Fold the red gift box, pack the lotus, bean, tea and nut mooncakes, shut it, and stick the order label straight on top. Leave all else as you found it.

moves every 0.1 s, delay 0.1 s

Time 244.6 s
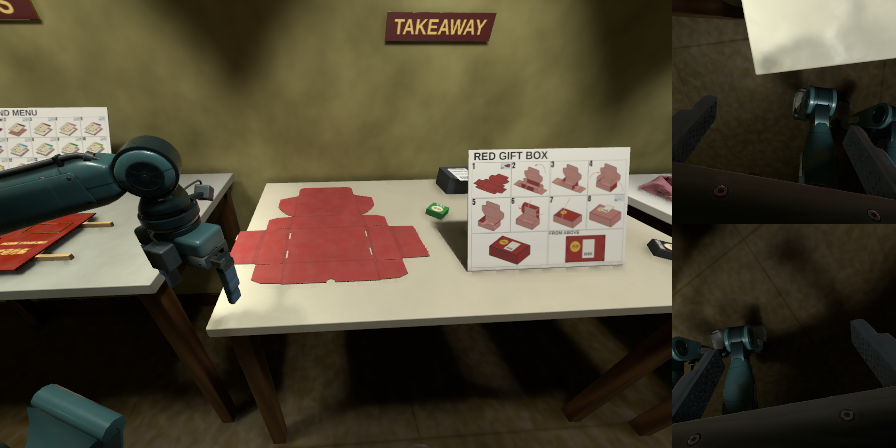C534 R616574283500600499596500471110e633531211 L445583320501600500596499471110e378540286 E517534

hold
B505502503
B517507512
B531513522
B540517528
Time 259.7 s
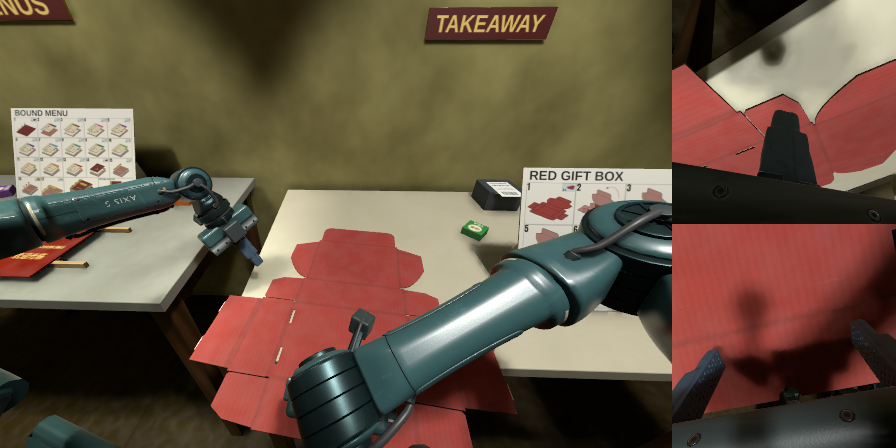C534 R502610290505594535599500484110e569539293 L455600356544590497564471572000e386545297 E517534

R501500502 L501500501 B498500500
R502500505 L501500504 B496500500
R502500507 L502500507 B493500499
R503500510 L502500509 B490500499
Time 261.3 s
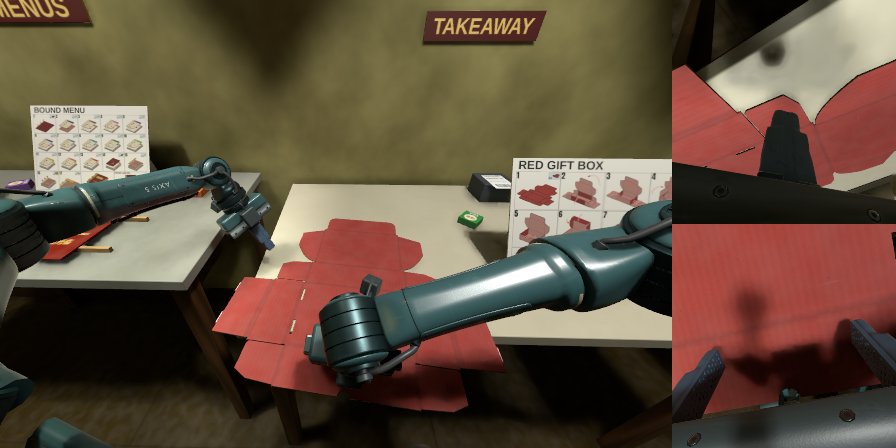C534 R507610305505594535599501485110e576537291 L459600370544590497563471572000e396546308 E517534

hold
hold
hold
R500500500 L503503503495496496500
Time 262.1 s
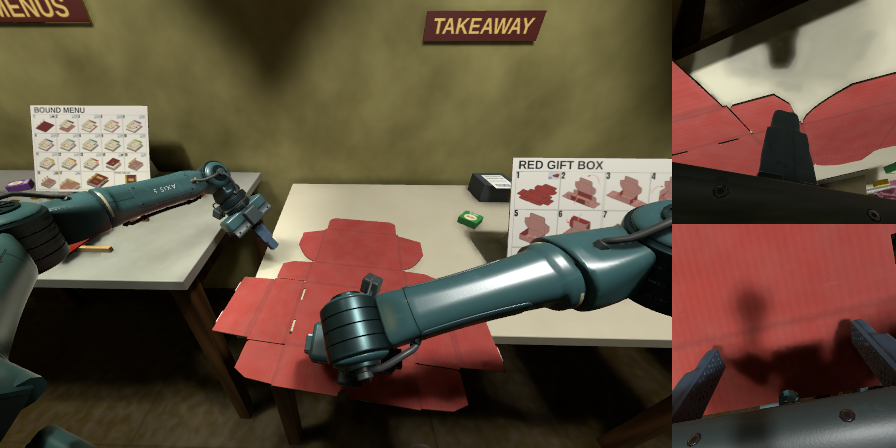C534 R507610305504594535599501485110e576537291 L461603374557582490549476584000e400549311 E517534

L507507509488489489500
R499500500 L506507509488490489500
R498500499 L506508508488490489500
R493502497 L507508508488489489500
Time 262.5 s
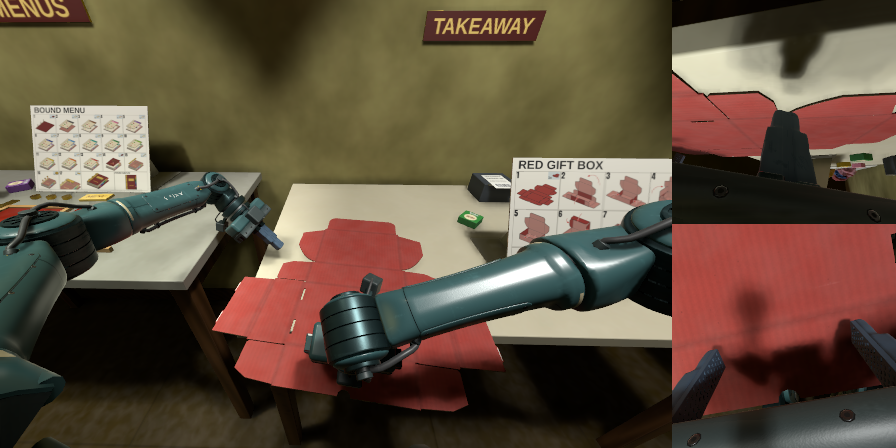C534 R506610305504594535599501485110e576537291 L464606377571569486532486594000e405555314 E517534

R489505495499500500500 L507507508488489490500
R492512497 L506506508489490490500
R497518500 L507506507490491490500
R500520501 L517504503493495491500
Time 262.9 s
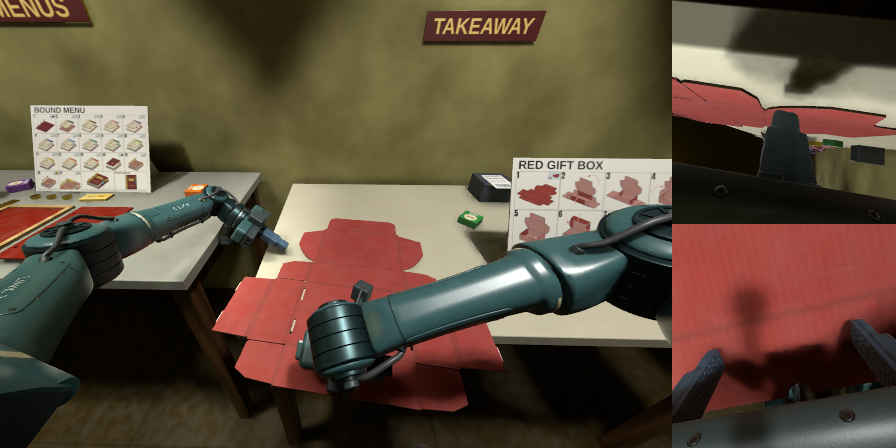C534 R503615304505594534599500485110e572540292 L467608381582555487516498599000e410561316 E517534

R500519501 L528502498497498490500
R500512501 L539501495498499489500
R500502501 L540501494498500489500
R500490502501499499500 L531500496499500492500
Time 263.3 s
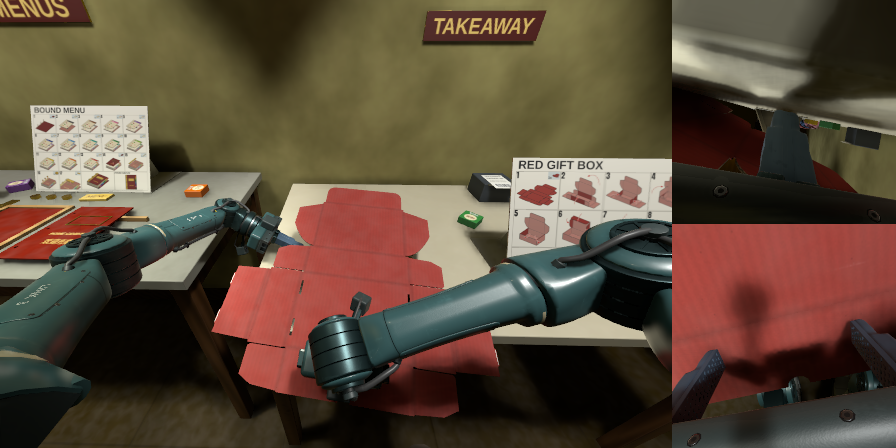C534 R503620305504594534599501485110e572543292 L482609379590541486515501599000e415566316 E517534

R500481504502499499500 L515500498500500495500
R500478510505499499500
R501480516508499499500 L501499500
R502485525511498499500
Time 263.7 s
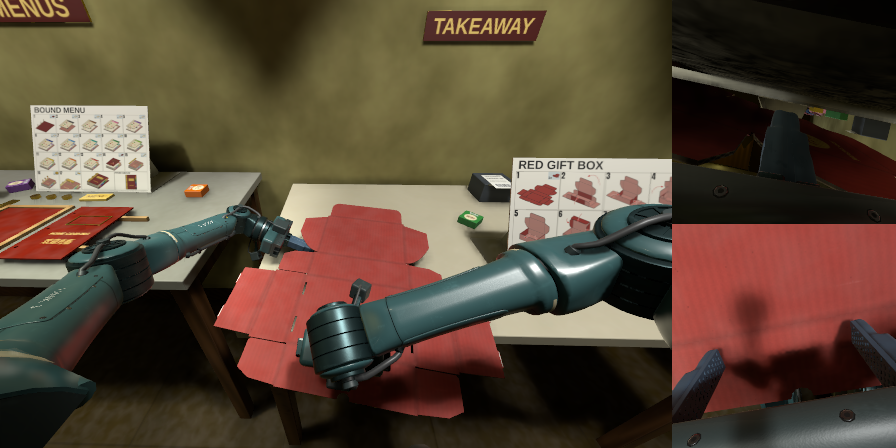C534 R503612309505591541599500487110e572538292 L486609379592537486515500599000e416568316 E517534

R502491531514497498500
R502495537517497498500
R502497539518496498500
R502499537517496498500
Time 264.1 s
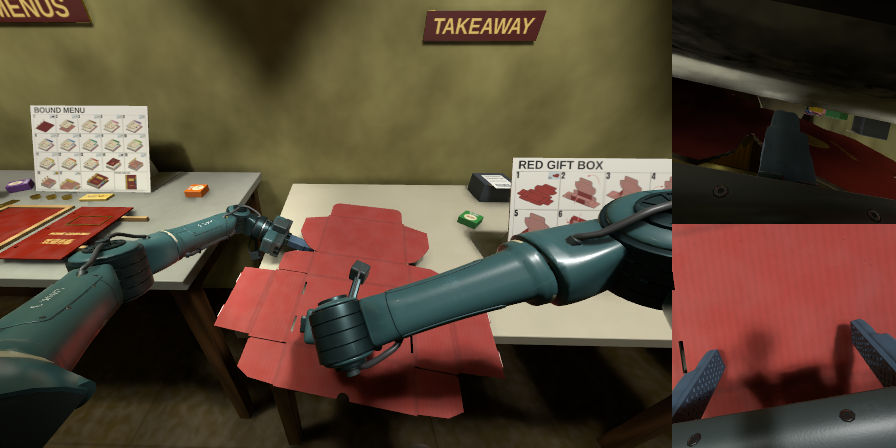C534 R504609323505579561600500492110e571536292 L486609379592537486515500599000e416568316 E517534

R502502532515497499500
R501506523512498499500
R501511515508498499500
R500515506
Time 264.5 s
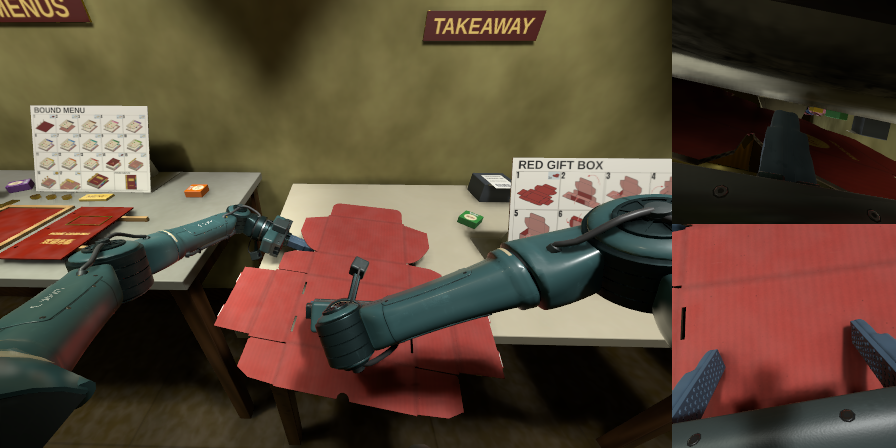C534 R504611334503568574600500496110e569538293 L486609379592537486515500599000e416568316 E517534

R500517501501500500500
R500515499
R501513498
hold
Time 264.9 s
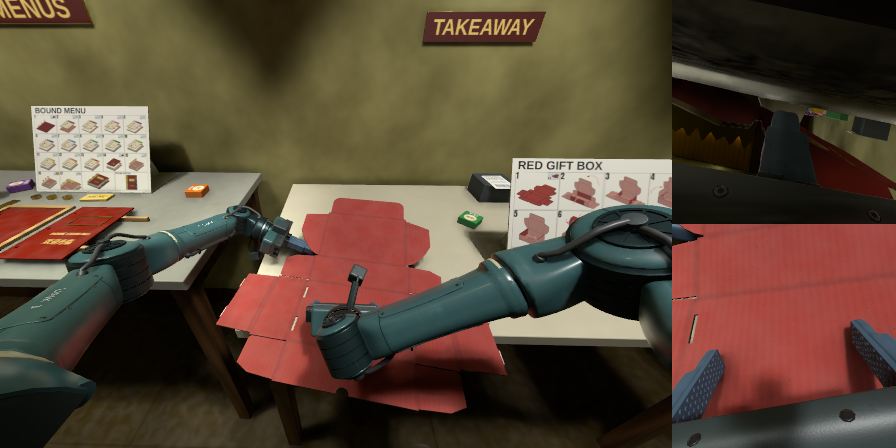C534 R504613335503565576600500496110e568540293 L486609379592538486515500599000e416568317 E517534

hold
L507492505502499499500
L512483508505499499500
L511474504508500498500e490487500
L504470497511501498500
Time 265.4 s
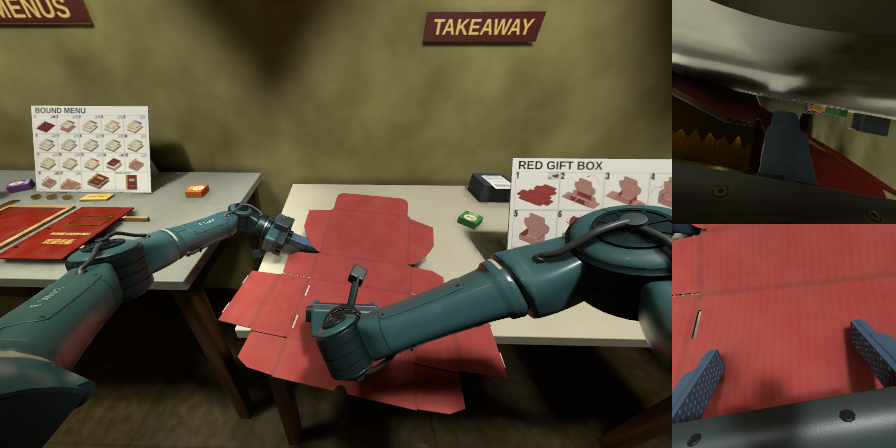C534 R504613335503564577600501496110e568540293 L489605380592538489514495599000e415565317 E517534

L498469487513501497500
L497471479515501497500
L496477472515502497500
L496481469515502497500
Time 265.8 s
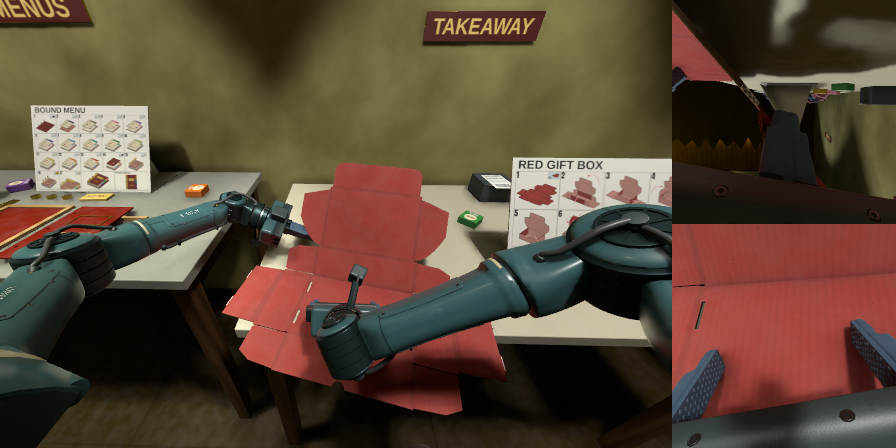C534 R504613335503564577600500496110e568540293 L488593373593537495515475596000e400561309 E517534

L496486466514502498500
L496491465514502498500
L496497463515502497500
L497503463514502497500
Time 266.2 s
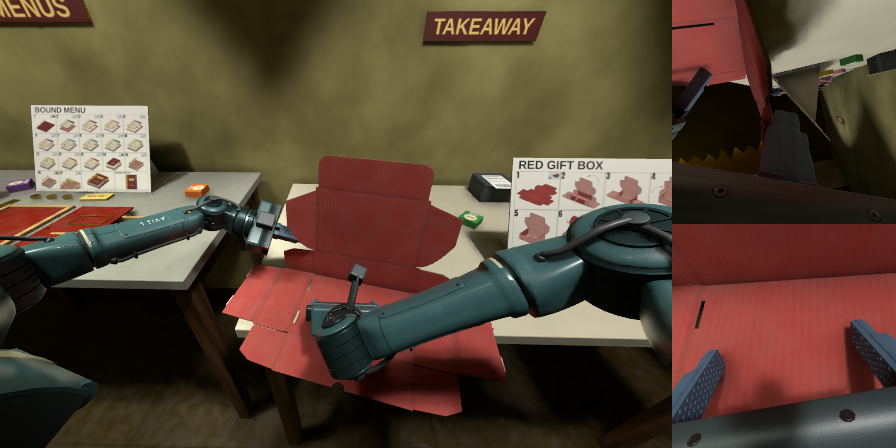C534 R504612335503564577600500496110e568540293 L485588360594533502514453587000e388558297 E517534

L498509463514502498500
L499512465513502499500
L500509477508502499500
L501506490
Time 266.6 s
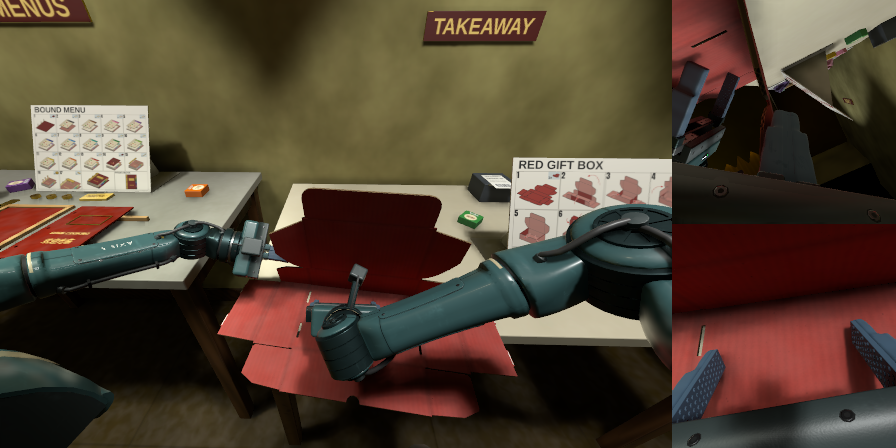C534 R504613335503564577600500496110e568540293 L482591346595529508513436575000e381557288 E517534

hold
hold
L508497508492499501500
L513491518485497502500
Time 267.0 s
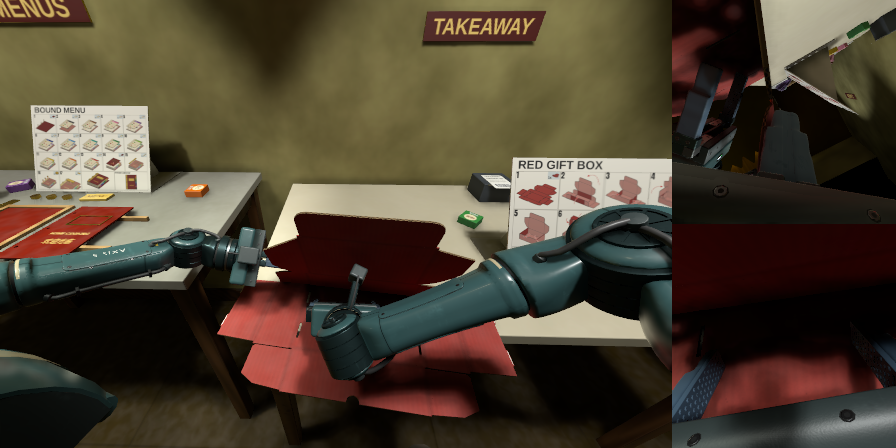C534 R504613335503564577600500496110e568540293 L482591345595529508513436575000e381557289 E517534

L516492528481498502500e519502527
L514497534480499502500e525503532
L508507540481499503500
L505514541481498503500
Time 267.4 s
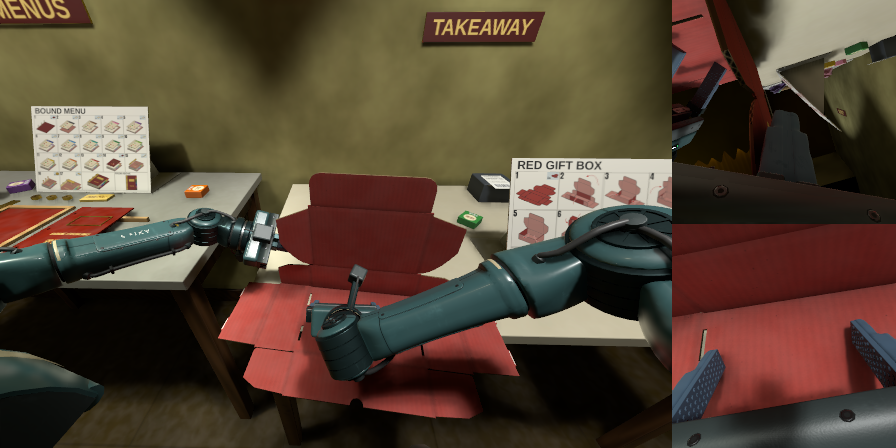C534 R504613335503564577600500496110e568540293 L487589358594533502513458590000e391559301 E517534

L504520538482498503500
L501523533483498504500
L489518524486498508500
L475511515490498512500
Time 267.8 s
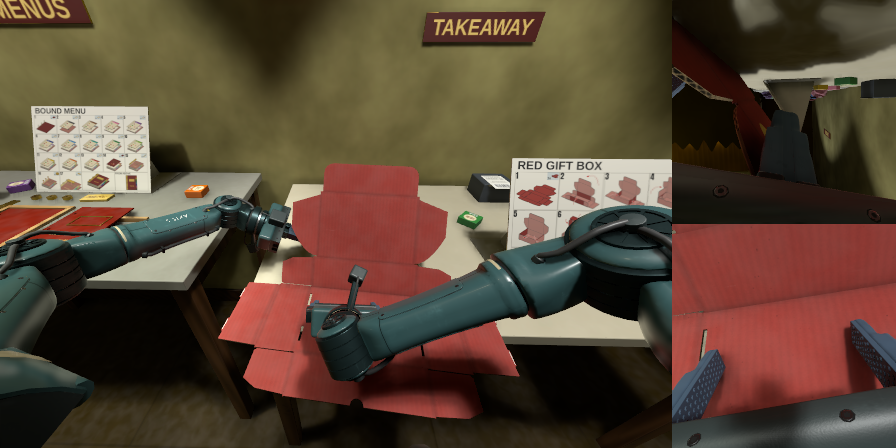C534 R504613335503564577600500496110e568540293 L488596373592539495512483598000e403561311 E517534

R502509496494500500500 L465504507494499515500
R502505493492501500500 L462502501495499517500
R504497487488502499500 L464500494496500517500
R506489481484503499495 L467499487497500515500
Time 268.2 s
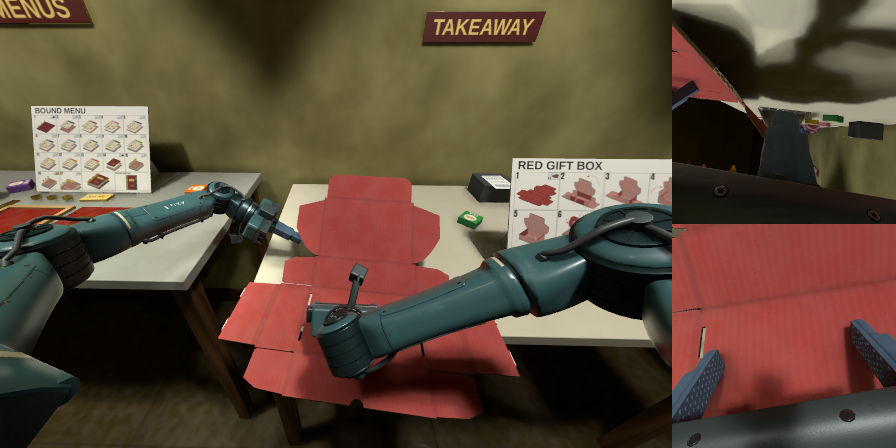C534 R504613333503569572600500495110e569538293 L474598374581558492513495599000e399554310 E517534

R510488476485503499500 L473498477498500513500
R514493472486503499485 L479499468499500512500e474484478
R517497470487502499500 L485499460500500510500e472486473
R518499471488502499478 L492500455500500508500e474490472
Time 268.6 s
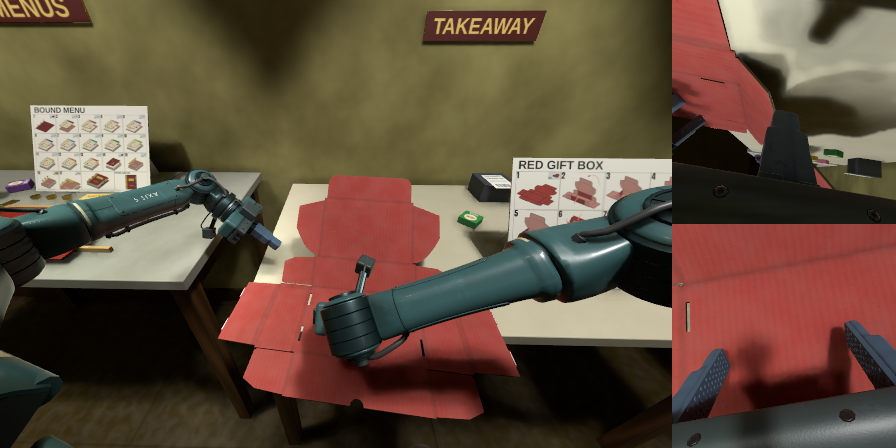C534 R509609322507583556600497492092e576533291 L463597363569572491513499599000e389548301 E517534

R518500470488503499500 L500501456500501508500
R518500470488503499478 L509502460501501508500
R518500470488503499500 L519503468501501510500
R518501471489502499479 L528504475501500511500
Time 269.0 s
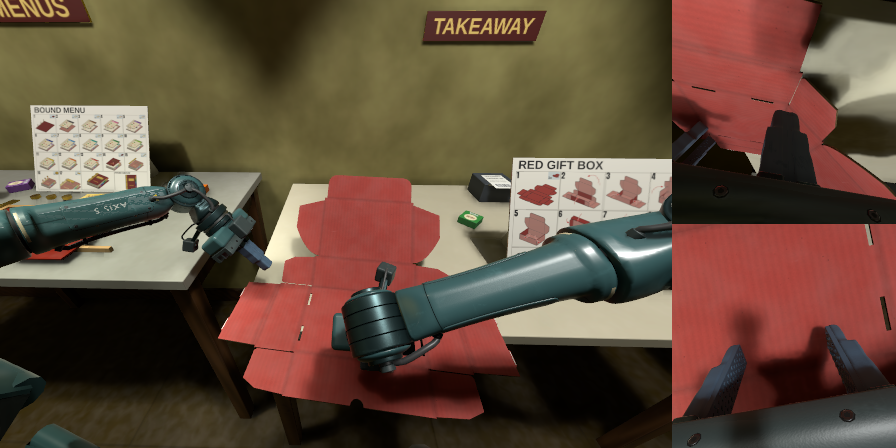C534 R517608310510591541599494489061e583532288 L464598345559580492514500599000e383546294 E517534

R517502471489502500500 L538504484501500512500
R517503469489502500479 L545505489501500512500
R516507468491502499500 L549505494501500513500
R514511466493502499478 L551506495501500513500e548492542
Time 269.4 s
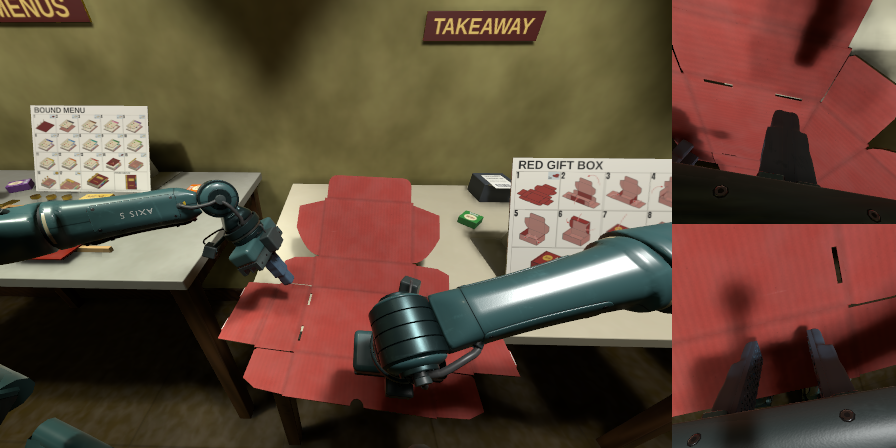C534 R525609297512596526599491487031e590532285 L480600339544590494514500599000e394545306 E517534

R511516464495501499500 L551508495502500513500e554490539
R509518466497501500480 L548512495502500512500e555492533
R505513479 L542521496501500509500
R502504493 L535526497501500505500
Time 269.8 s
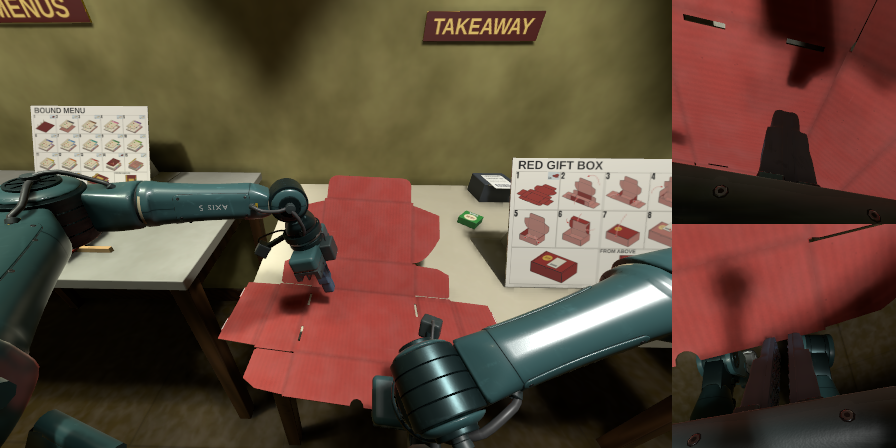C534 R529615282513597520599490486000e592536285 L501604337526596496514500599000e417542321 E517534

L520520497
hold
L500500500
hold
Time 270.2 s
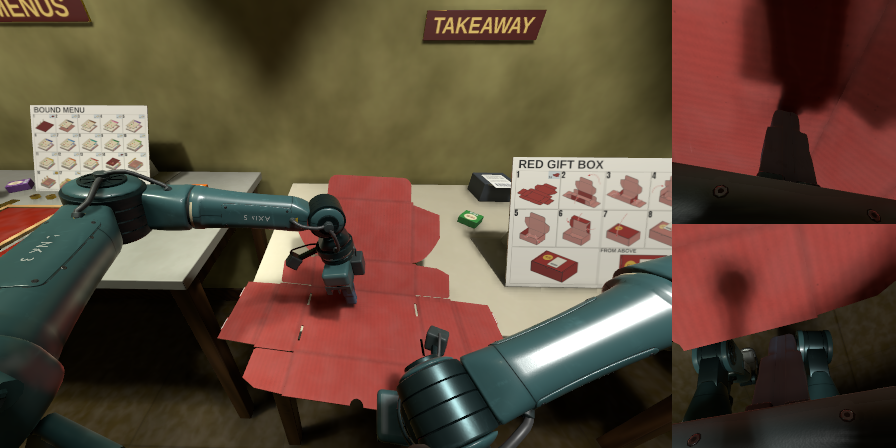C534 R529616282513597520598490486000e592536285 L508610337524597497514500599000e423544323 E517534

hold
hold
R499501500
R499501501
hold
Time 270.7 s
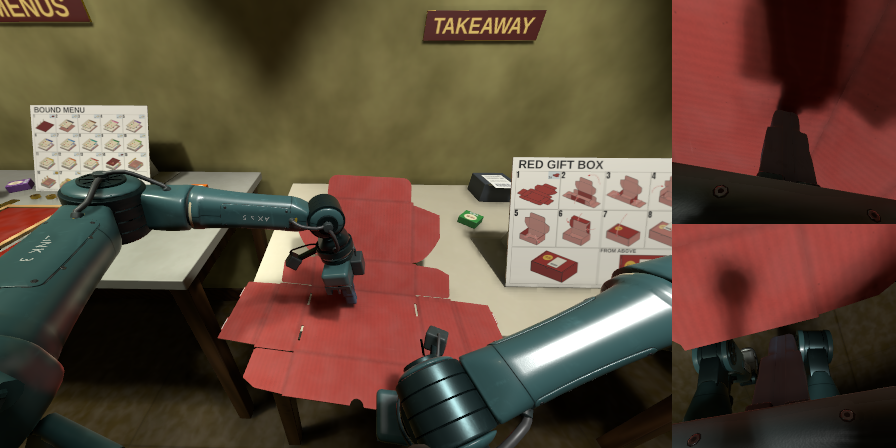C534 R529616282513597520598490486000e592536285 L508610337524597497514500599000e423544323 E517534

hold
hold
R504511503507498498500 L501508499500499500500
R508520507514497498500 L502515497
R507517510515497498500 L502515497500499500500
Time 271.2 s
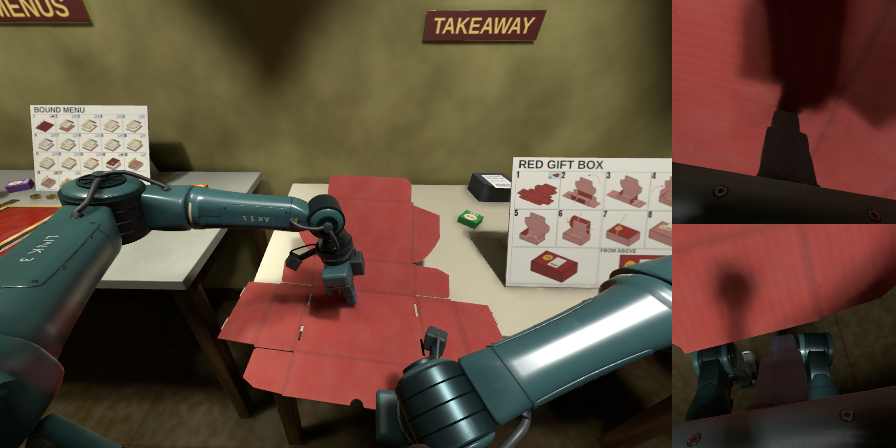C534 R530619283514595526599489487000e590539286 L508612336524597497513500599000e423545323 E517534

R503508512513498499500 L502512497
R496493511508499499500
R491479509
R487473512
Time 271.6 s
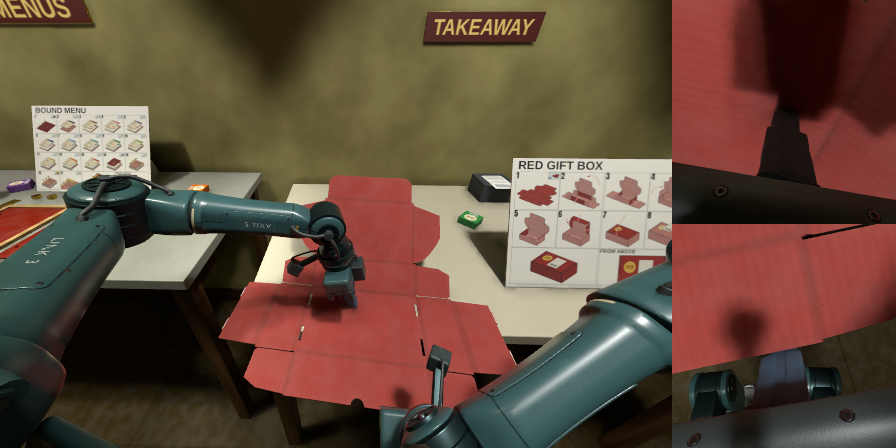C534 R531620287515590541599489488000e587538288 L509613337524597499512499599000e423546323 E517534

R485473516
R485475521499500501500
R486477524498500503500
R490480526496500506500
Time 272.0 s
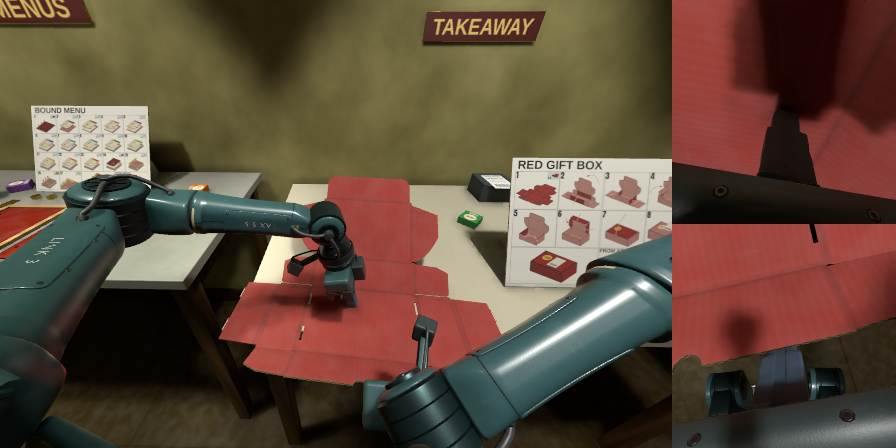C534 R525609293514591539599490488000e586532288 L509613337524597499512498599000e423546324 E517534

R493482526495500510500 L501512495
R497485525494500514500 L501512494
R500488523494499517500
R503492522493499518500 L501512493
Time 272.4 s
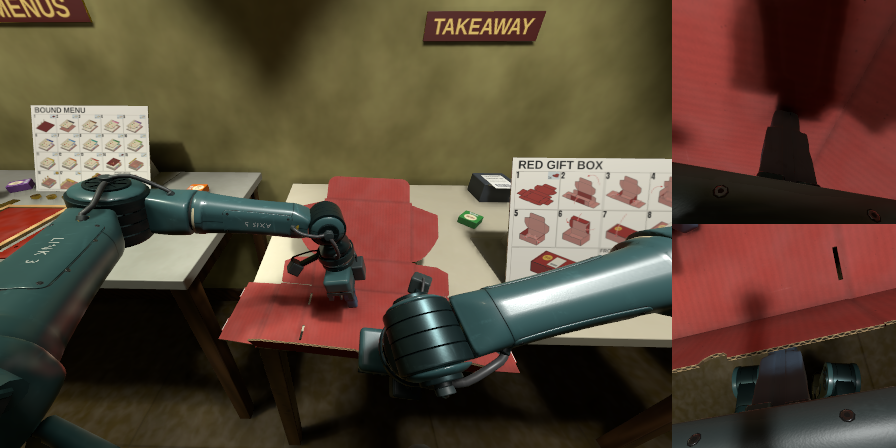C534 R522603302500595532599504488000e597532282 L509613337524597499512498599000e423545323 E517534

R504496521491498517500
R504500520490497516500 L501512492
R503502519489496516500
R503504518489496516500 L500513491
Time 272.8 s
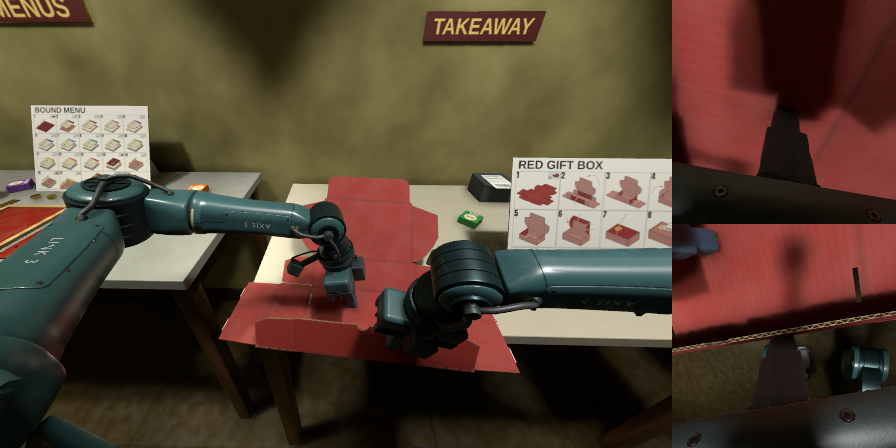C534 R523602309476595518596526489000e608539275 L509613337524597500512497599000e423545323 E517534

R503505517490496515500
R502504511494497510500
hold
hold
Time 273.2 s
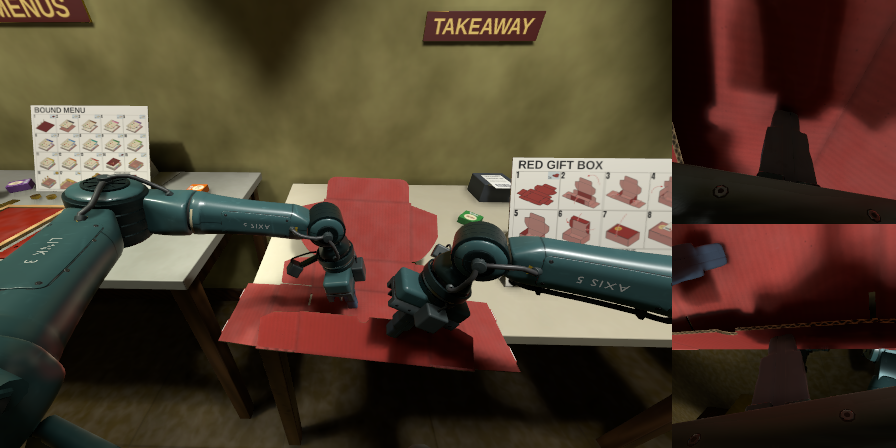C534 R524603314460591505591541489000e610545273 L509613336524597500512497599000e423545323 E517534

hold
R500498497505502494500
R500496492509503488500
R500495487511503485500
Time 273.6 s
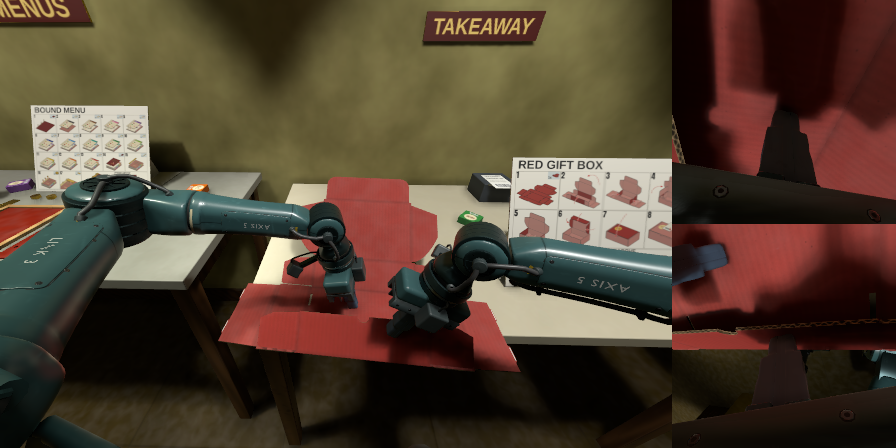C534 R524603313465593510593536490000e609541274 L509613336525597500512497599000e423545323 E517534

R500497486512503485500
R499499485511503485500
R498500485510503485500
R500498485508503486500
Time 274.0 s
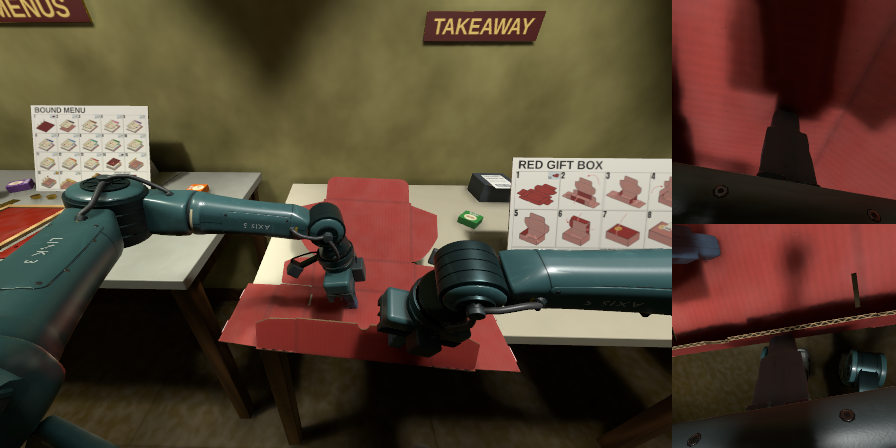C534 R524602306487596527598516490000e602533279 L509613336525597500512497599000e423545323 E517534

R504493486504504490500
R512481490499509497500
R519471496496513505500e521484481
R522473504494515509500
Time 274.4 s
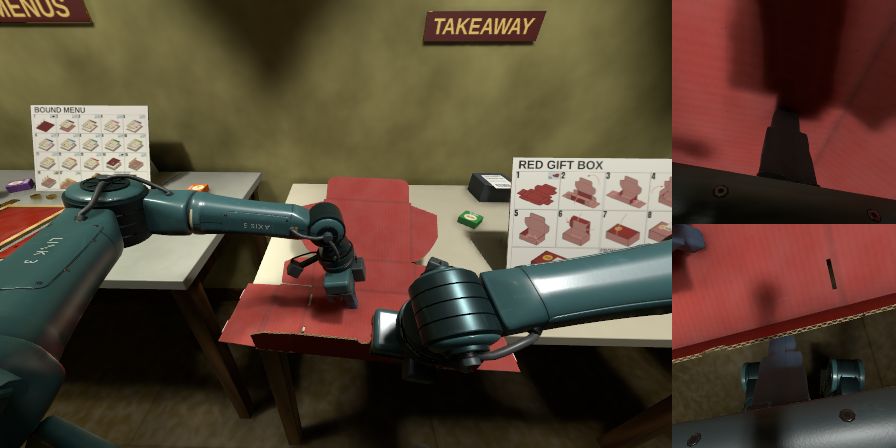C534 R527596301500595531598506481000e602526277 L509613336525597500512497599000e423545323 E517534

R521483509493515510500
R519492514493515510500
R518497517494515510500
R517500518494515510500
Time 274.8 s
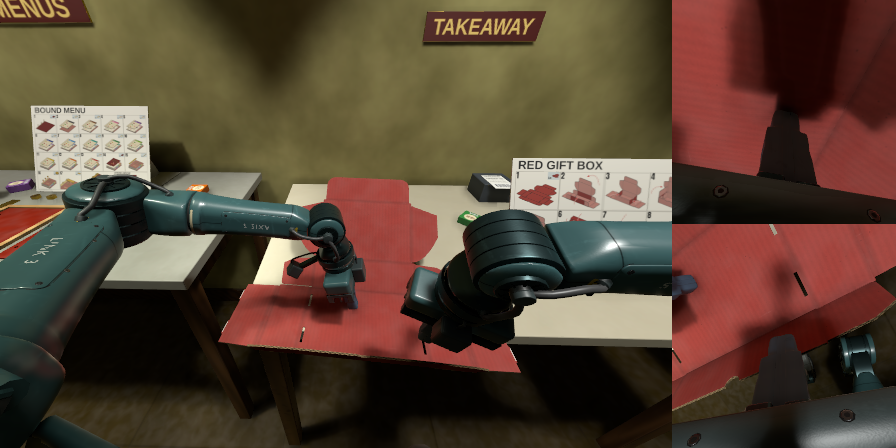C534 R535589305492597523590517459000e611528269 L509613336525597500512497599000e423546323 E517534

R517500518494515510500
R517500517494515510500
R518500517494515510500
R518500517494515510500
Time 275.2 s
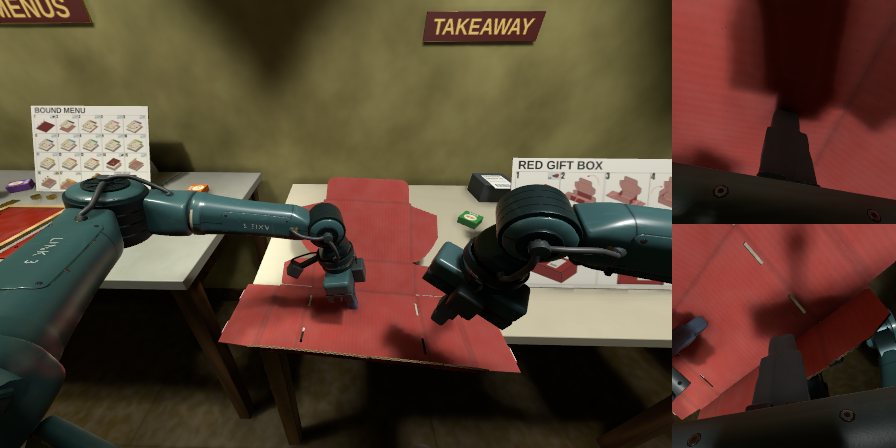C534 R542589313482597517575524438000e617533264 L509613336525597500512497599000e423546323 E517534

R517500517494515510500
R517500518494515509500
R518500518493515510500
R517500517494515510500
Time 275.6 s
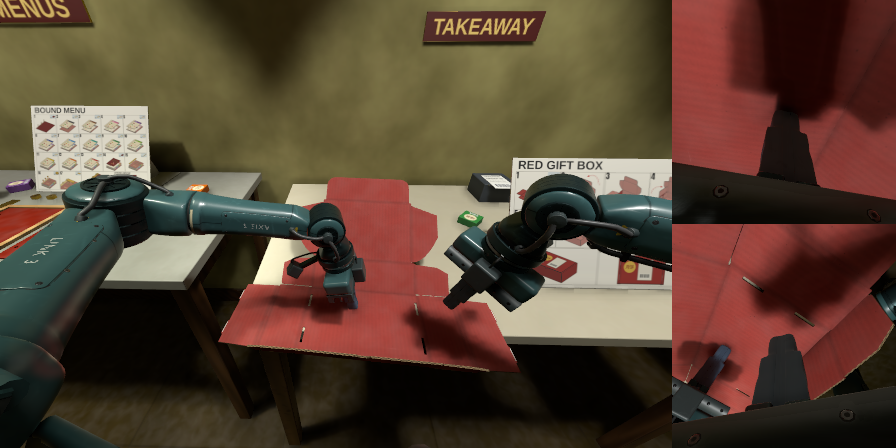C534 R549589320472595513555527421000e620537261 L509613336525597500512497599000e423546323 E517534

R517500517494515510500
R517500518494516510500
R517500518494515510500e502502497
R516500518494515510500e501503499
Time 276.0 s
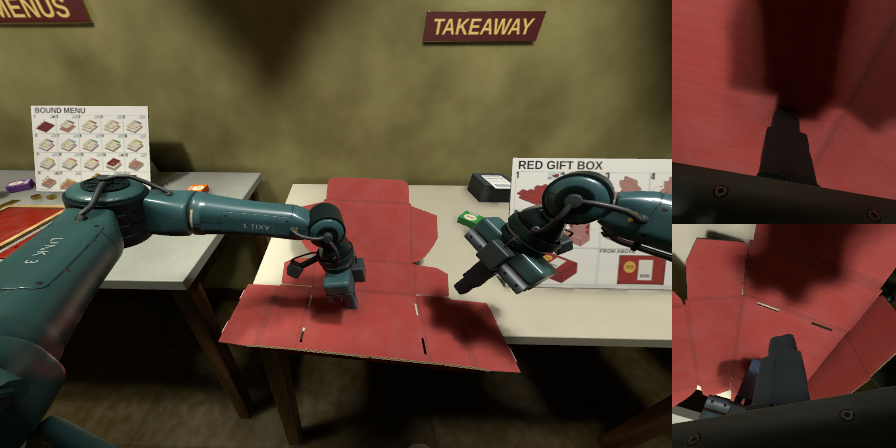C534 R556589327461591512531525409000e621539259 L509613336525597500512497599000e423546323 E517534

R515500520494515509500
R512503522494515509500
R508504526494516510500
R505504529494516510500
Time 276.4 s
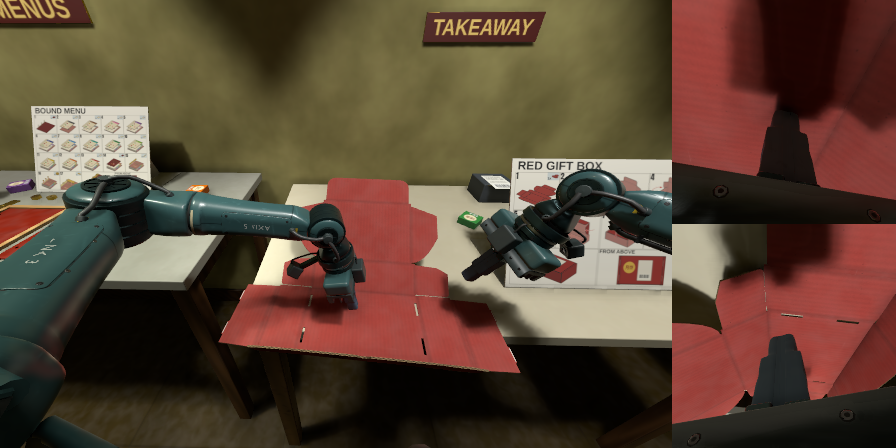C534 R562589336452586513507519402000e620542261 L509613336525597500512497599000e423546323 E517534

R503505531494515510500
R502506532494515510500
R502506532494515510500
R502505532494515510500
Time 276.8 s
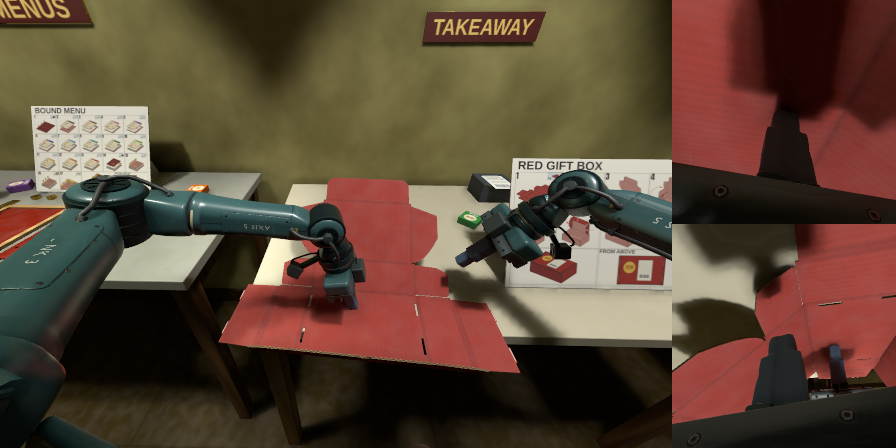C534 R563591349443580518483509402000e614546268 L509613336525597499512497599000e423546323 E517534

R502506530494514509500
R501504519497510506500
R501502507
R501500501
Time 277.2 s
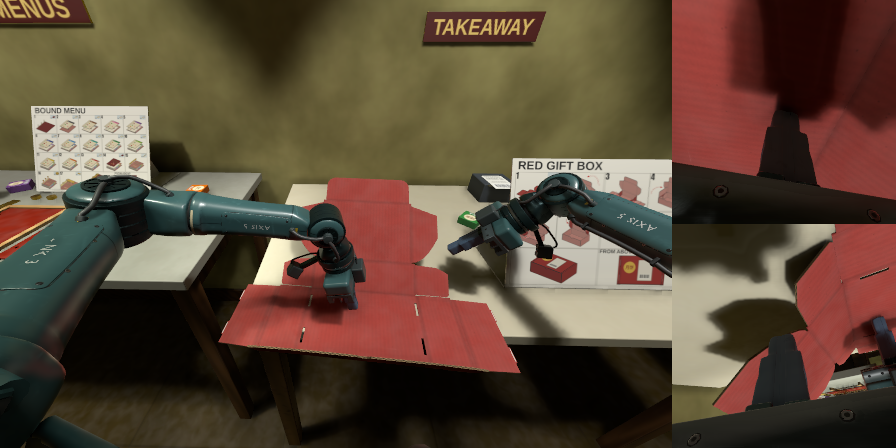C534 R564593359438575522466500406000e610549272 L509613336525597499512498599000e423546323 E517534

hold
R500503502
R498515507
R494528512
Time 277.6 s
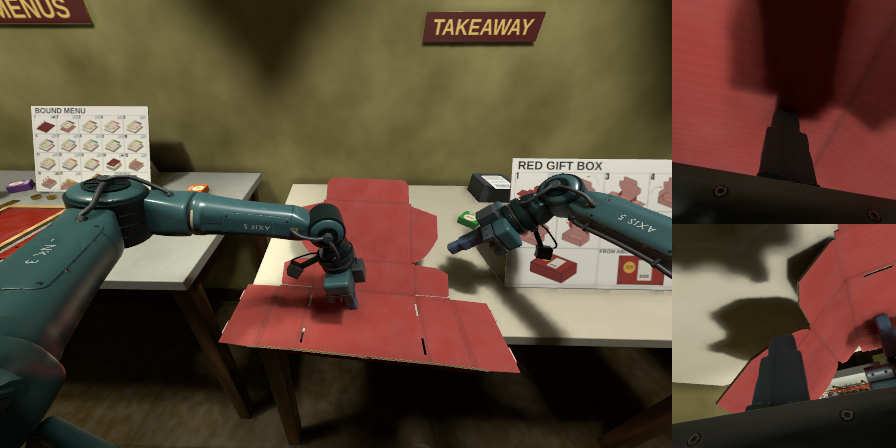C534 R564593360438575523466500406000e609550273 L509613336525597500512497599000e423546323 E517534

R492537512
R492538506
R494532496500500501500
R497524487501500502500
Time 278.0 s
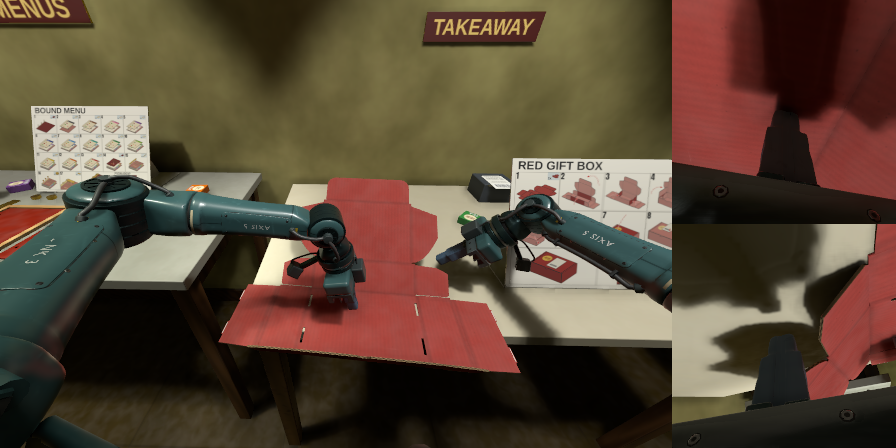C534 R560608363438575523466500406000e605558276 L509613336525597499512497599000e423546323 E517534

R499512478502499505500e521507479
R499502473502499507500
R495494470503498510500
R490492470504498513500
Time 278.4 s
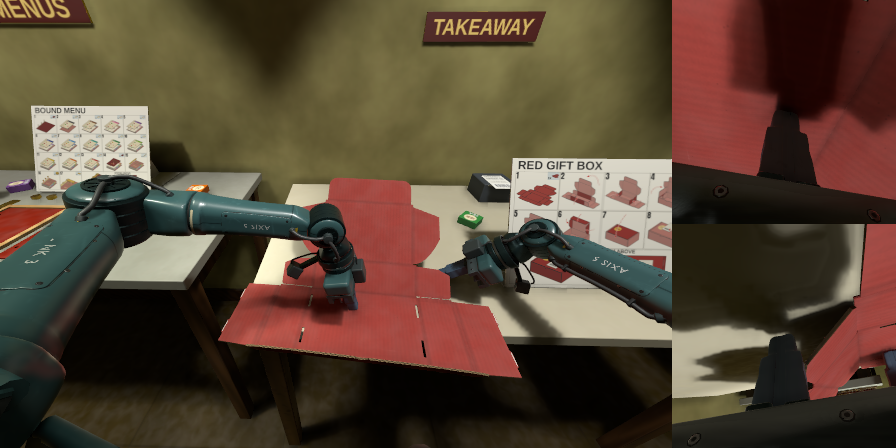C534 R560610354432568525466501406000e614560266 L509613335524597498513498599000e423546323 E517534

R485492473504497516500
R480494477504497516500
R477489485505498516500 L501512499
R474490488505499515500
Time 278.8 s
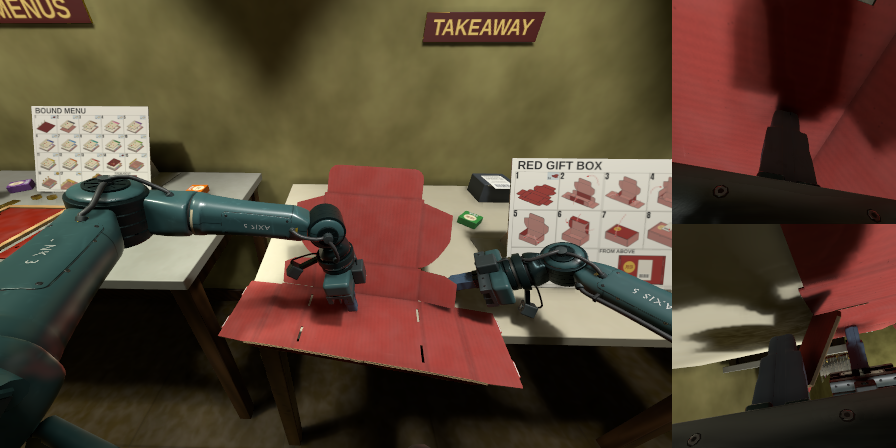C534 R554605344418550528468500405000e619567256 L509613335524597498513499599000e423546323 E517534

R470494493503499511500
R468498498502499506500
R468504504
R470509509
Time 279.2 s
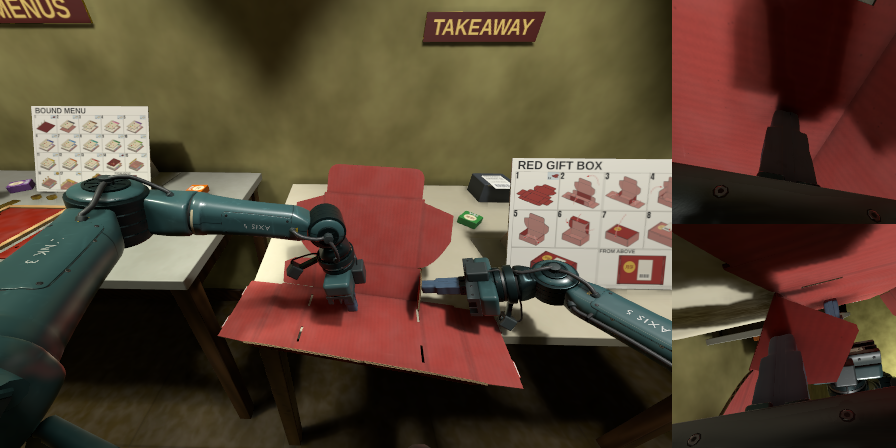C534 R542603341412537529469501405000e617571257 L509613335524597498513499599000e423546323 E517534

R473515514
R480517517
R489513512
hold
